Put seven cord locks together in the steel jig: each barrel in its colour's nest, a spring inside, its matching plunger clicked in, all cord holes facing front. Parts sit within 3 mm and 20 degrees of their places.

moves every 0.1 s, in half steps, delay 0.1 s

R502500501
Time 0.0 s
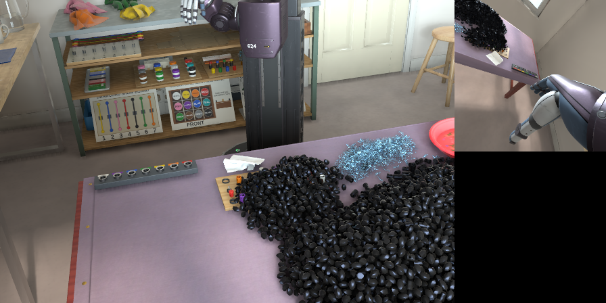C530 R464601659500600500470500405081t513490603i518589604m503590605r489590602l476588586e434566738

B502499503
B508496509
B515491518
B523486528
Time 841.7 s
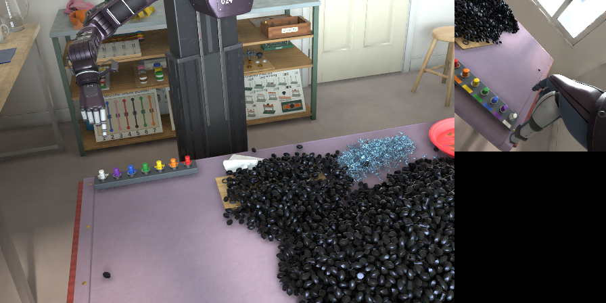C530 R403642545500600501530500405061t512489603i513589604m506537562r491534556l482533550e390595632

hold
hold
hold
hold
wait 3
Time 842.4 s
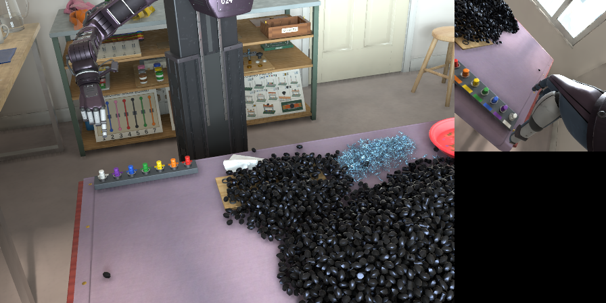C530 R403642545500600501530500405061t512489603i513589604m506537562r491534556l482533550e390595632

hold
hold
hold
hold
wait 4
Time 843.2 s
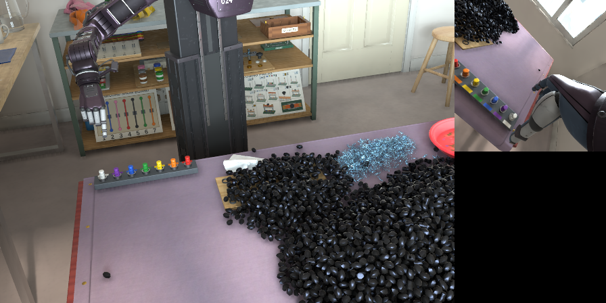C530 R403642545500600501530500405061t512489603i513589604m506537562r491534556l482533550e390595632

hold
hold
hold
hold
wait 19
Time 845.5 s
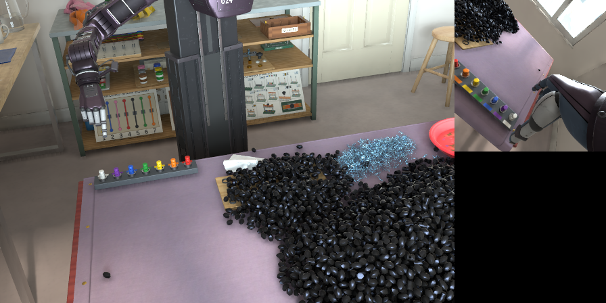C530 R403642545500600501530500405061t512489603i513589604m506537562r491534556l482533550e390595632

hold
hold
hold
hold
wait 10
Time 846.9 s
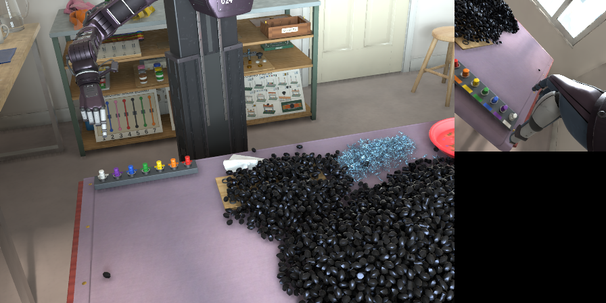C530 R403642545500600501530500405061t512489603i513589604m506537562r491534556l482533550e390595632

hold
hold
hold
hold
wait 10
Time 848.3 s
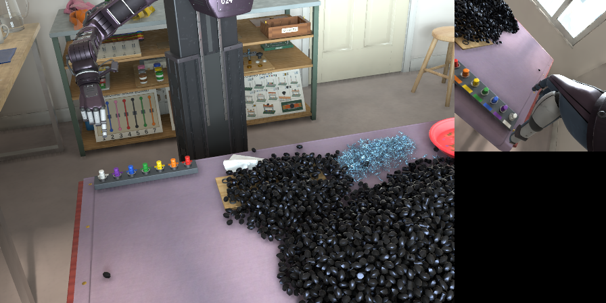C530 R403642545500600501530500405061t512489603i513589604m506537562r491534556l482533550e390595632

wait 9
R535500509500486500500t500514502i500485502e514522504
R568500518500472500500t500517502i500482502e528542505
R592498524500464500500t500515501i500485501e531544504
R596498524500462500500t500510500i500489500e516524498
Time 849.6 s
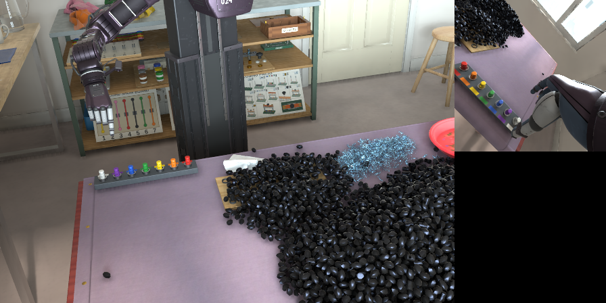C530 R411642547500600500541500409041t512502605i513574606m506537562r491534556l482533550e394602633

R596500524500462500500t500510500i500489500
R596500524500460500500t500512500i500488500
R596500524500460500500t500510500i500495500
R595500523500460500500t500509500i500494500
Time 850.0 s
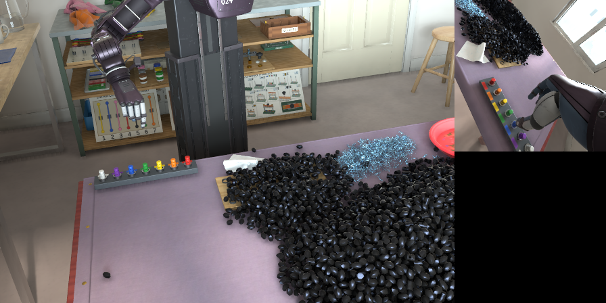C530 R430642552500600500564500423022t513515605i513561606m506537562r491534556l482533550e395603630

R596500525501460498500t500500499i500495499r500500499l500500499
R596500525501460498500t500503500i500497500r501500500l500501500
R596500525500462500500t500503499i500497499r500500499l500500499e497502446
R596500524500462500500t500503500i500501500r500500501l500500501e501506437
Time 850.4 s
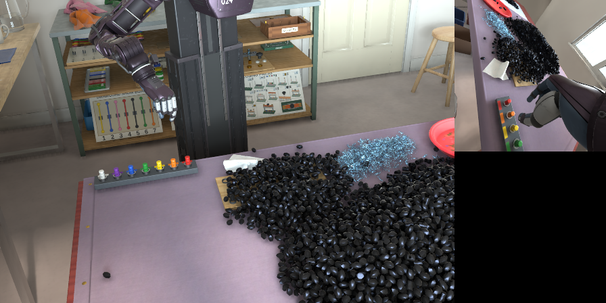C530 R449642557500600500583500444015t513520605i513557605m506537562r492534555l482533550e394604622

R596500524501460498500e509512432
R596500524501460498500i500501500e520520428
R598498524501460498500e519512415
R596500524500462500500l500500499e523508405
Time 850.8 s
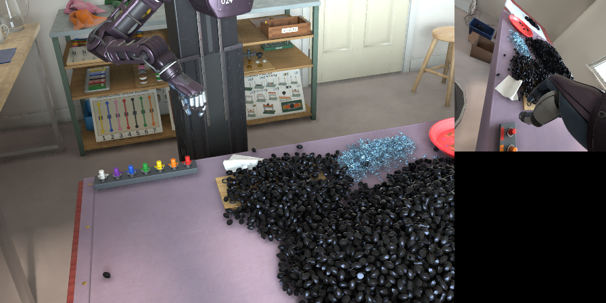C530 R469642562500600500595500469013t513522605i513557605m506537562r492534556l482533551e397607607

R596500524500462500500e533506401
R596500524503462499500e544508401
R596504525503460499500e557510407
R592514524501460498500e564510416
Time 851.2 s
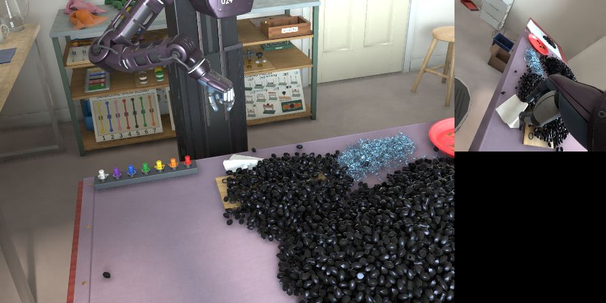C530 R488642566499600500600501496013t513522605i513557605m506537562r492534556l482533550e406609587

R580536521501462498500e563516438
R566558517501462498500e561524465
R545578511500462500500
R525586506500466500500
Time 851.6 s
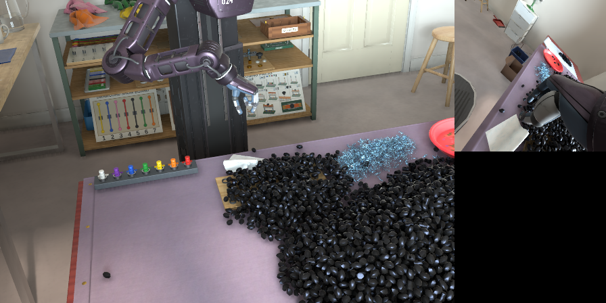C530 R503651570499600500597501523013t513522605i513557605m506537562r492534556l482533550e418614579

R510582502501480498500
R504570502
R499556502
R501542503
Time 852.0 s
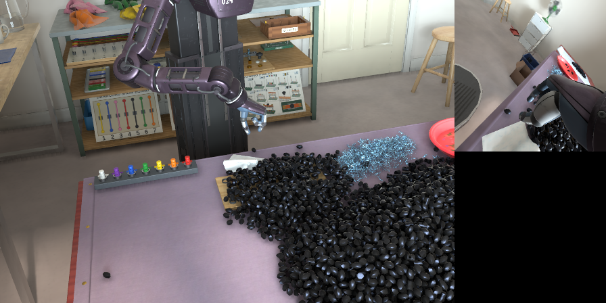C530 R504668571500600501594500535013t513522605i513557605m506537562r492534556l482533550e422617581

R502522501
hold
hold
hold
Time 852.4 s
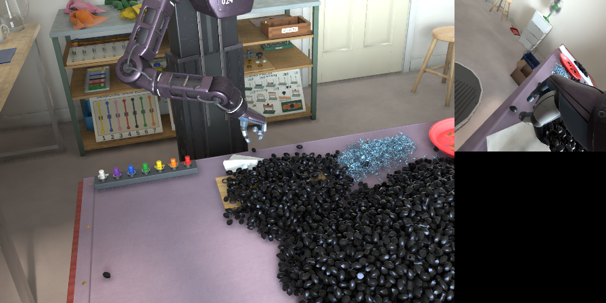C530 R505671571500600500594500535013t513522605i513557605m506537562r492534556l482533550e422617581

hold
hold
R499500502
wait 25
R500512504499492502500t500503499r500500499
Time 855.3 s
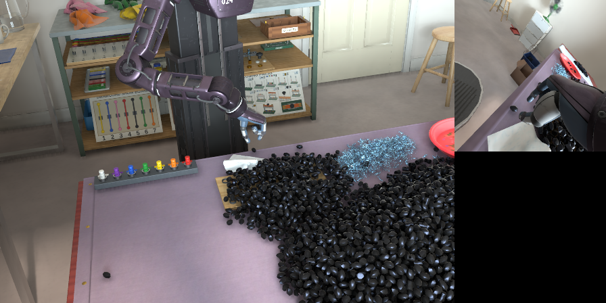C530 R504671571500600500594500535013t513522605i513557605m506537562r492534556l482533550e422617581

R501524509499484502500t500504499i500499500m500500499r500500498l501500499
R502532512500480500500t500502500m499500500r500500499l501500500
R501530509500480500500t500501500m500500499r500500499l500500499
R501526507t500501500i500499500m500500498r500500499l500500499
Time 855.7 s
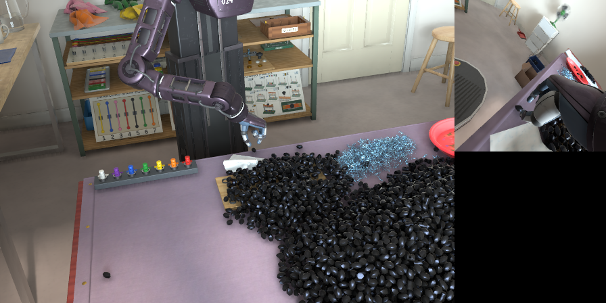C530 R504677573500600500589500546010t513524604i513556605m505537562r492534555l482533549e424618581

R501522503t500498500i500500501m500500501r500500501l500500501
R501516503
R499512502
R502508501500498500500
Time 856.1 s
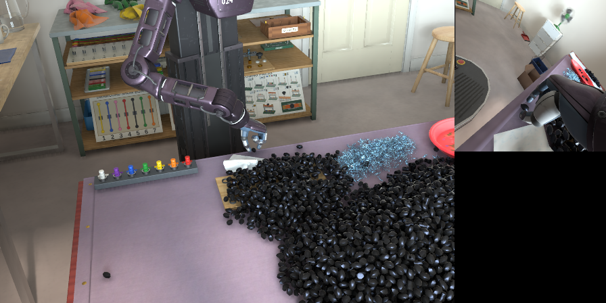C530 R504680573500600500588500547011t513523604i513556606m505537562r492534556l482533550e425619581

R502506501
hold
hold
Rt500504500i500493499
hold
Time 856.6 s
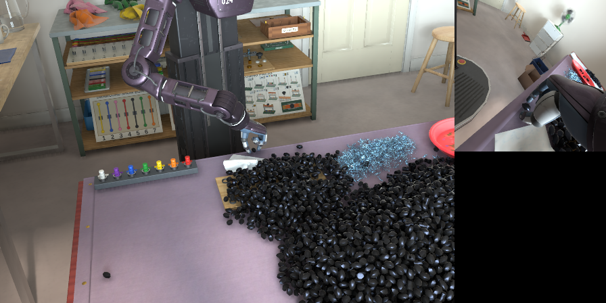C530 R504681573500600500588500548012t513523604i513556606m505537563r492534556l482533550e426619581

Rt500504500i500493499
Rt500503500i501495500
Rt500503500
Rt500504500i501496500
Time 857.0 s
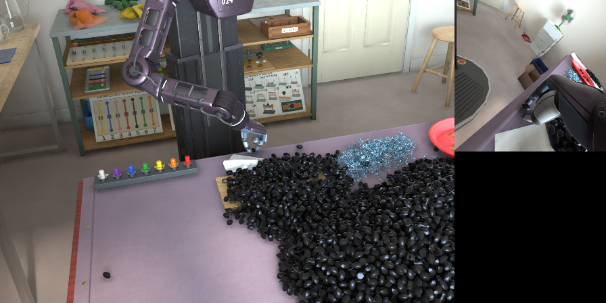C530 R504681573500600500588500548004t513527604i513549605m505537563r492534556l482533550e426619581

Rt500505500i500495500
Rt500505500i500494500
Rt500506500i501493499
Rt500507500i501491498
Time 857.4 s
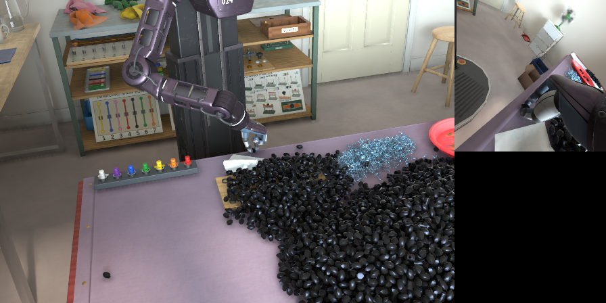C530 R504681573500600500588500548001t512528605i513547606m505537563r492534556l482533550e426619581

Rt500507499i501496499
Rt500508498i501492498m500500499r500500499l500500499
Rt501509497m500500498r500500498
Ri501491497m500500497l500500498
Rr500500498
hold
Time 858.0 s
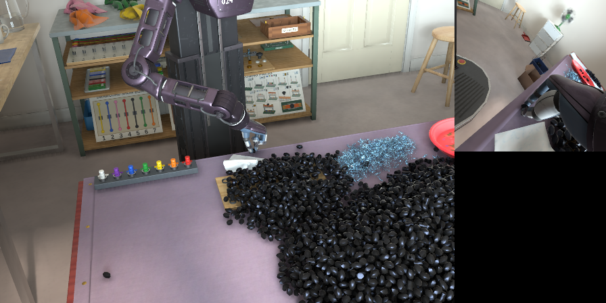C530 R504681573500600500588500548000t512529606i514546606m505537560r492534553l482533548e426619581

Rt501508498m500500499r500501499
hold
hold
hold
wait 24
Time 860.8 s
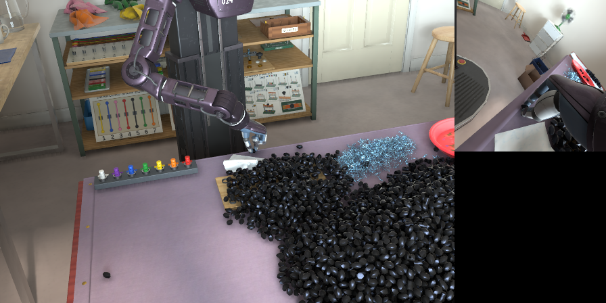C530 R504681573500600500588500548000t512529606i514546606m505537559r492534553l482533548e426619581

hold
hold
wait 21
R503498499
R503496497
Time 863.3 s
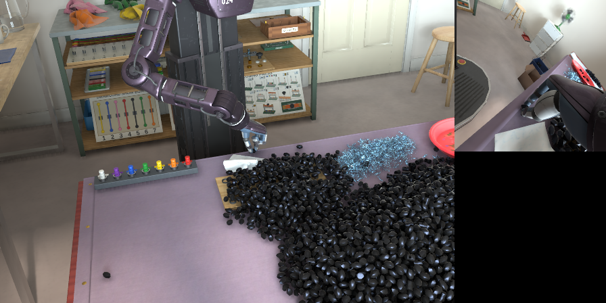C530 R504681573500600500588500548000t512529606i514546606m505537559r492534553l482533548e426619581

R509494493
R515494489
R519494486
R518494488
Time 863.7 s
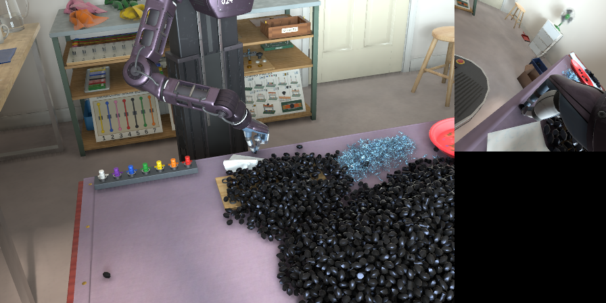C530 R507679571500600500588500548000t512533605i514541605m505537559r492534553l482533548e428619580

R512496492
hold
hold
hold
hold
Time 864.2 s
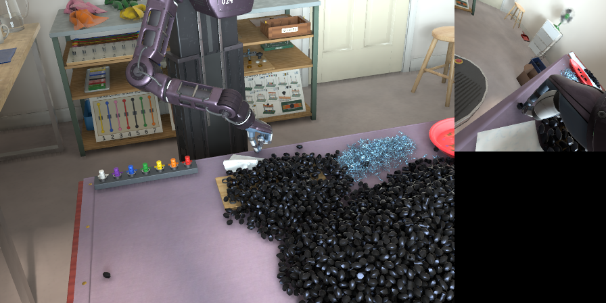C530 R508679570500600500588500548000t512533605i514541605m505537559r492534553l482533548e429620579

hold
hold
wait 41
R505500498
R509496493498496499500
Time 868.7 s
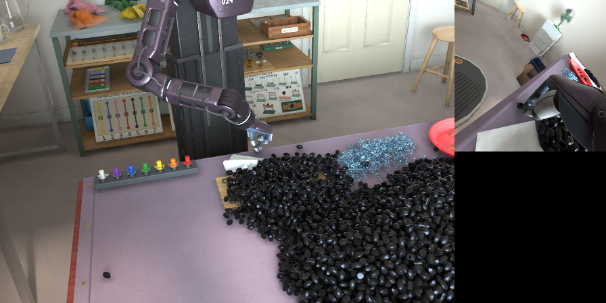C530 R508679569500600500588500548000t512533605i514541605m505537559r492534553l482533548e430620579

R510490491498488499500t501503499i500499500m500500501
R510484491500480500500t501499500i500504501m500500502r500500502l500500501
R506480496500472500500t501497500i499507501m500500503r500499502
R502478501500470500500i499506500r500499502
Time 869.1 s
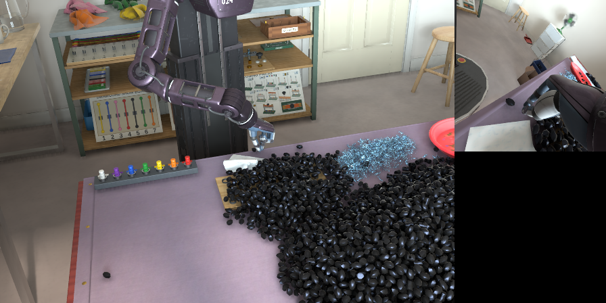C530 R510677568500600500582500557000t512532605i514543605m505537560r492534554l482533548e433618575

R499484502500480500500i499506500l501500501
Ri499505500r500500501
Ri500505500
R501500503i500504500
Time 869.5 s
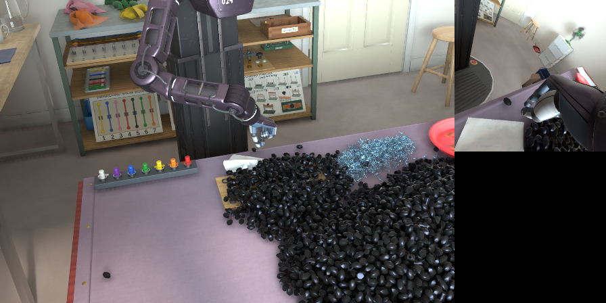C530 R510674568500600500575500566000t513530605i514545606m505537562r492534555l483533550e434617573

Ri500504500
Ri499504500
Ri499504500
Ri499504500
Ri500504500
Ri500504500
Ri500504500
Ri500504500
Ri499504500
Ri499504500
Ri499504500
Ri500504500
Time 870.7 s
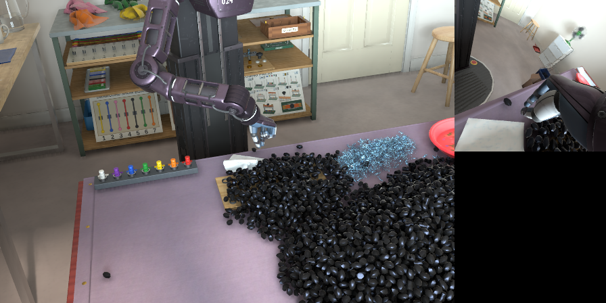C530 R510674568500600500575500566000t513530605i514545606m505537562r492534555l483533550e434618573

Ri500504500
Ri500504500
Ri499504500
Ri499504500
Ri499504500
Ri500504500
Ri500504500
Ri500504500
Ri499504500
Ri499504500
Ri499504500
Ri500504500
R495500507i500504500
R486500518500502500500i500504500
